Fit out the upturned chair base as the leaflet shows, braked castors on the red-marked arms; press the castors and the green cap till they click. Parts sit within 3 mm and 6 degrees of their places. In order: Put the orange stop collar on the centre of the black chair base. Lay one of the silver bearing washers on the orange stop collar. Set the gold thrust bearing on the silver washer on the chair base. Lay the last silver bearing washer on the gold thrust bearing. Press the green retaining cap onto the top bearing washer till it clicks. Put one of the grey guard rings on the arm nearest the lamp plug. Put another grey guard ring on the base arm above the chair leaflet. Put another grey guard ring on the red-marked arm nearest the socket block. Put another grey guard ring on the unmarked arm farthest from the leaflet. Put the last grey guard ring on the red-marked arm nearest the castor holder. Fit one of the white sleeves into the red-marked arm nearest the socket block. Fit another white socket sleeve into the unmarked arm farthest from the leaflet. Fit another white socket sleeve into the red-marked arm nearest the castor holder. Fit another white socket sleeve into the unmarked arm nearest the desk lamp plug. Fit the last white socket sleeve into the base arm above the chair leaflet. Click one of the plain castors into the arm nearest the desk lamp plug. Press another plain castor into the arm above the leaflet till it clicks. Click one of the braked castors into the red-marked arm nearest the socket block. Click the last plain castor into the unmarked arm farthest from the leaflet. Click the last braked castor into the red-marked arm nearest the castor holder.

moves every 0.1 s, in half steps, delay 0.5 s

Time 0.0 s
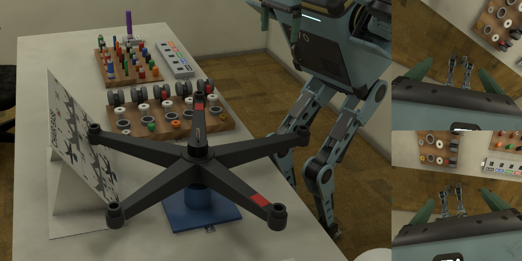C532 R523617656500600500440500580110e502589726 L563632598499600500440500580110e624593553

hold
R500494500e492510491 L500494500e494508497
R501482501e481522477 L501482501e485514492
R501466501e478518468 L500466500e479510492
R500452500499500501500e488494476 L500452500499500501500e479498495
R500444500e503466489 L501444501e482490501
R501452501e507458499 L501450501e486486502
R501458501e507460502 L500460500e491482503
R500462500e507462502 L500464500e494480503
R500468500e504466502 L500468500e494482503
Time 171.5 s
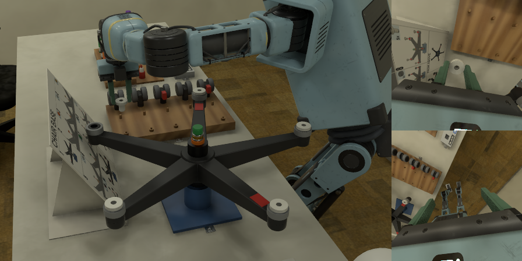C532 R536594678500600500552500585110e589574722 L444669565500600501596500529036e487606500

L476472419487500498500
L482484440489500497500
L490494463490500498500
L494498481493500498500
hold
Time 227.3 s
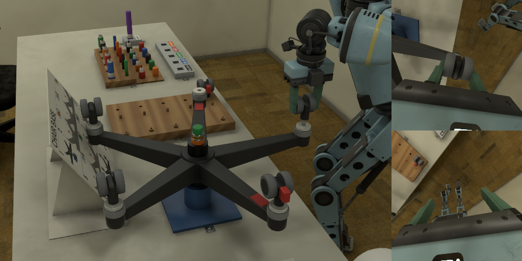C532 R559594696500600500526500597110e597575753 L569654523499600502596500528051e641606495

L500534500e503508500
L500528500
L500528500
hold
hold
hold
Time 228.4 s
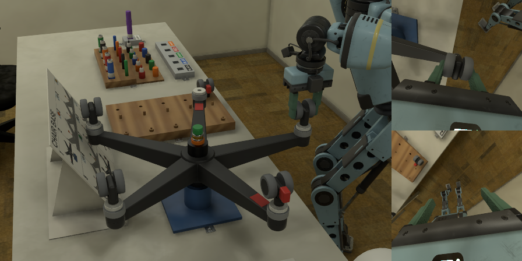C532 R559594696499600500526500597110e597575753 L569658523499600502596501528051e641606495

hold
L500498500499500499510
hold
hold
hold
hold
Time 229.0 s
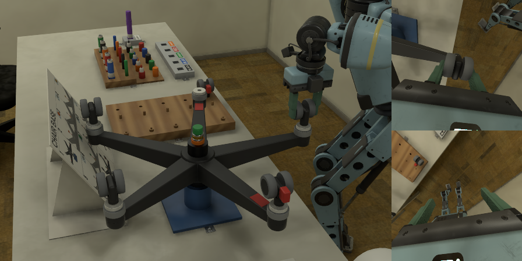C532 R559594696499600500526500597110e597575753 L569658523499600503596501528051e642606496

hold
L500486500
L500470500
L500454500e493502498
L497446506e485504495
L483454532e457498489
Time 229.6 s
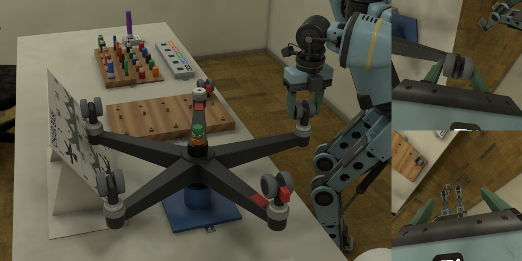C532 R559594696500600500526500597110e597575753 L569658523499600502596500528061e641606495

L468472563499500499500e420494482
L458490584
L455500592497500500500
L454510595
L453518593
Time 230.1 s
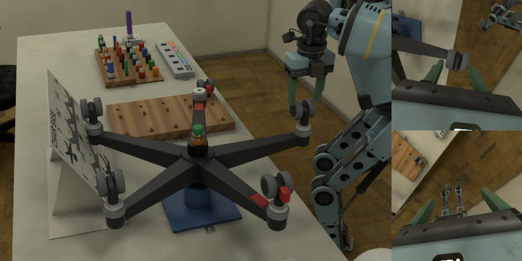C532 R559594696499600500526500597110e597575753 L568646526499600502596500528061e637606494

L453526593
L455530592
L456534591
L456536591500500500500
L456538591e392522557
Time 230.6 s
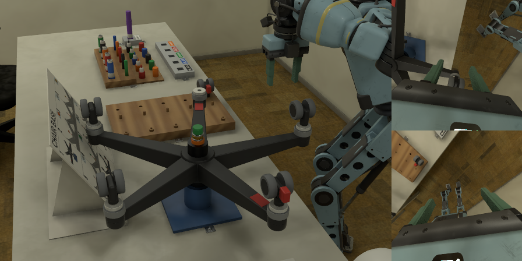C532 R559594696500600500526500597110e597575753 L555647550500600500596500528061e604605492

L456538591
L455538589
L456540588
L457538589
L457538589
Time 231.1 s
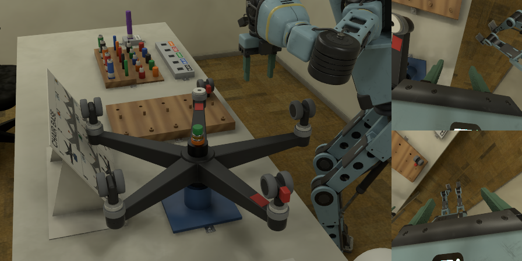C532 R559594696499600500526500597110e597575753 L543656576500600500596500528061e571610505

L455538589e444520583
L456538588e451520585
L457536589e458520584
L457538589e463520587
L455538589
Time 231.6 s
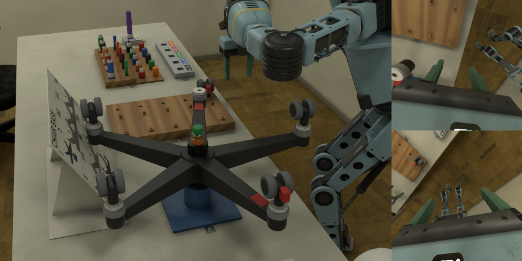C532 R559594696500600500526500597110e597575753 L531666600500600499596500528061e549618526

L456538588
L459536582
L462532574
L471522551
L482512531
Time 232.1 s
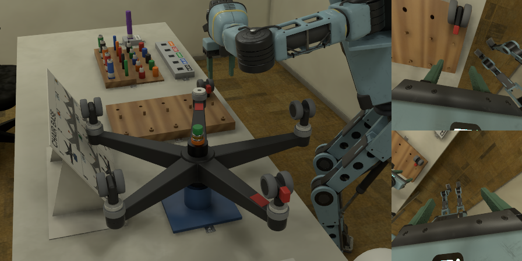C532 R559594696500600500526500597110e597575753 L519677625500600499596500528061e537624551

L490506515
L496504507
hold
hold
hold
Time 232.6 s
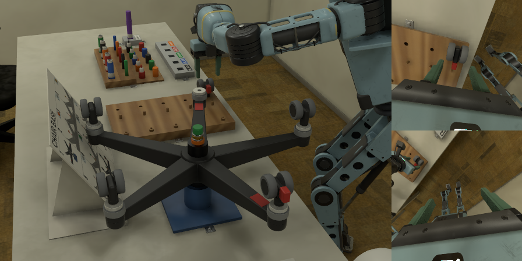C532 R559594696500600500526500597110e597575753 L510684642500600499596500528061e534627569

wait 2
L500516500
L499536499
L500550500
L500552500
L501544499e506514503
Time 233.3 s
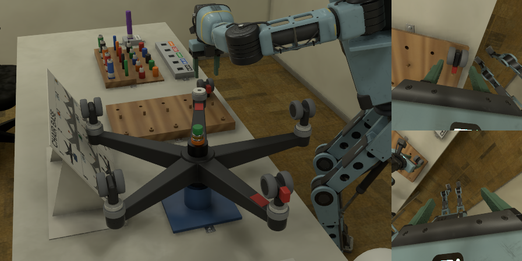C532 R559594696500600500526500597110e597575753 L510685643500600500596500528061e534628570

L500528500
L500512500
hold
L500500500
L500500500500500500477
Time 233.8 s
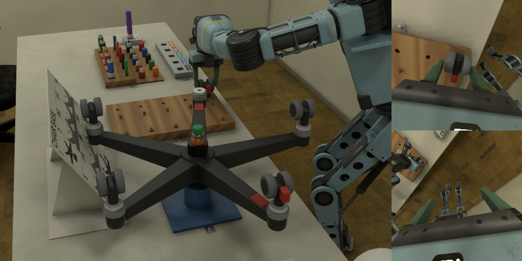C532 R559594696500600500526500597110e597575753 L509696643500600500596500528061e536633571

hold
hold
hold
hold
hold
L499490501
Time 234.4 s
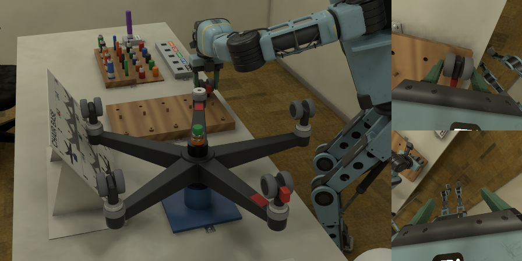C532 R559594696500600500526500597110e597575753 L509698643500600500596500528051e536633571

L499478501
L500462500
L499450496
L495448472
L492448445
L491446426
L489440418e507464425
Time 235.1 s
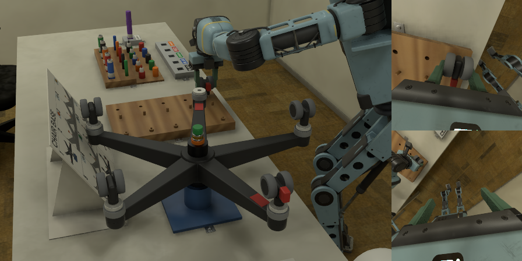C532 R559594696500600500526500597110e597575753 L509694643500600500596500528051e536631571

L490440416e510462425
L489440418
L489442418
L489440418
L490442416
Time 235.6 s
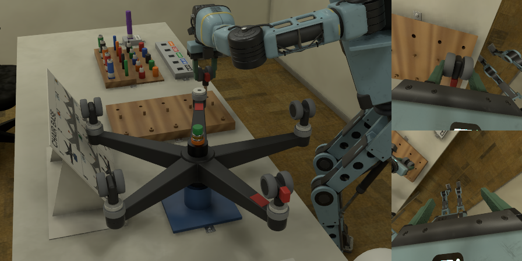C532 R559594696500600500526500597110e597575753 L507678628500600500596500528051e536624556

L489442415
L489444415
L489448415e531472446
L490454419e531474452
L491462426e530482459
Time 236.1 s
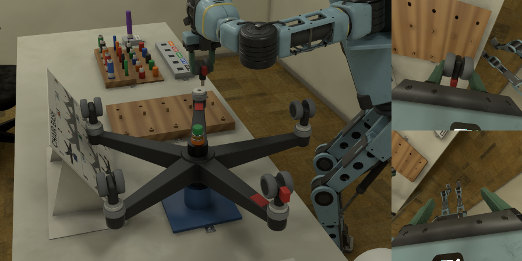C532 R559594696500600500526500597110e597575753 L505662605500600500596500528051e541616538

L492476445
L495492466
L498498483
L499498493
hold
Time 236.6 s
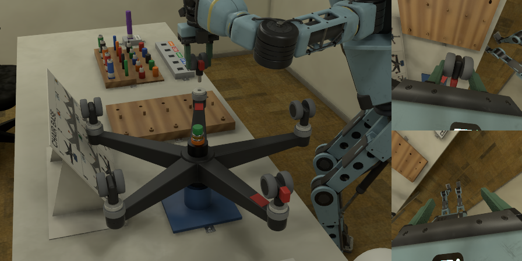C532 R559594696499600500526500597110e597575753 L502649582500600500596500528051e550610524

hold
hold
hold
hold
L500500500
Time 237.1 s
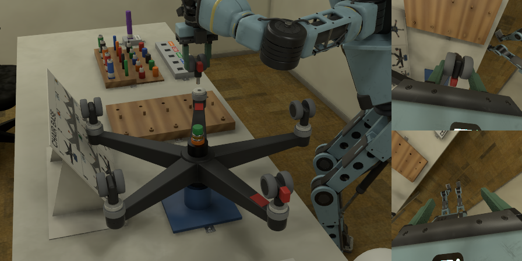C532 R559594696500600500526500597110e597575753 L501648577500600500596500528051e552609521

hold
hold
L503506489503500500500
L506512480
L506512483
L502510493
L500514497
L500518500
L500512500
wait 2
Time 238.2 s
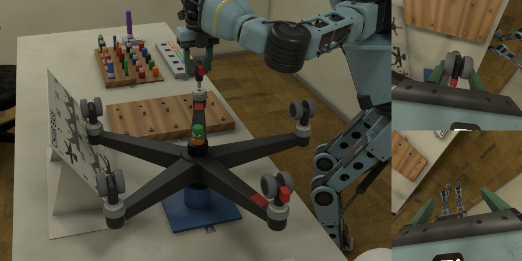C532 R559594696500600500526500597110e597575753 L502650574500600501596500528051e554610518

L500518500
L500534500
L500536500
L500528500
L500530500
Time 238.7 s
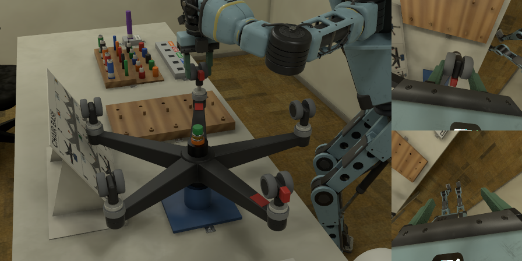C532 R559594696500600500526500597110e597575753 L502653574500600501596500528051e554611518

hold
hold
hold
L500514500
L499500501
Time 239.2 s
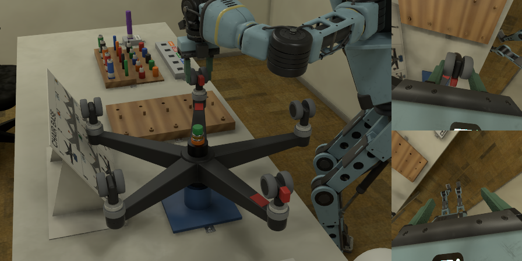C532 R560594696499600500526500597110e597575753 L502657574499600501596501528051e555613518

L499498501
hold
L499498501499500499500
hold
L499498501499500499510
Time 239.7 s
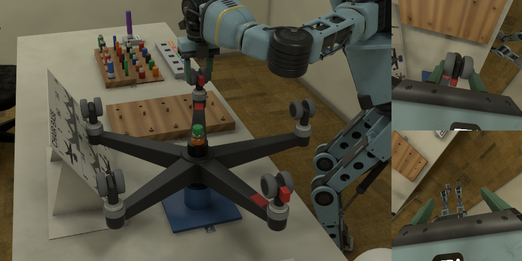C532 R559594696500600500526500597110e597575753 L502657574499600502596500528051e555613518

hold
hold
hold
hold
hold
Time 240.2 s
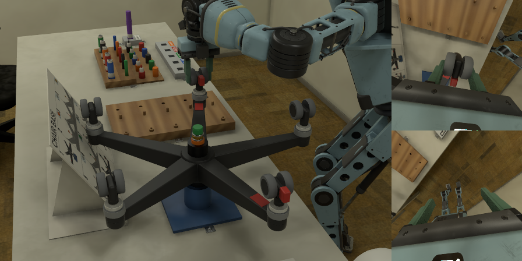C532 R559594696499600500526500597110e597575753 L502657574499600502596500528056e555613518

L500486500
L500470500
L500454500
L503440500e496474504
L511428500
L524424499
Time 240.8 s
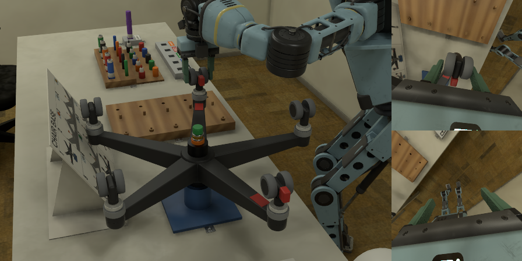C532 R559594696500600500526500597110e597575753 L502655574500600501596500528061e554612518

L547436500
L564452498
L557470499
L541482500
L520494501
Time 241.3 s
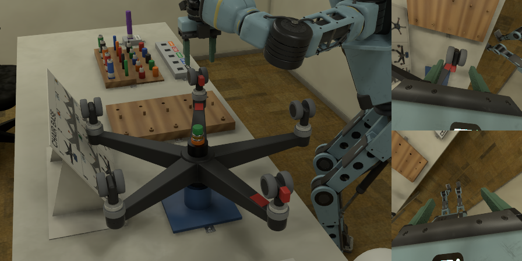C532 R559594696500600500526500597110e597575753 L505638574500600501596500528061e554606518

L506500500
hold
hold
hold
hold
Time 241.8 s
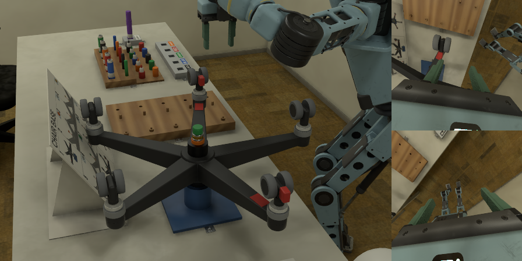C532 R559594696500600500526500597110e597575753 L517630574499600501596500528061e558604515

hold
hold
hold
hold
hold
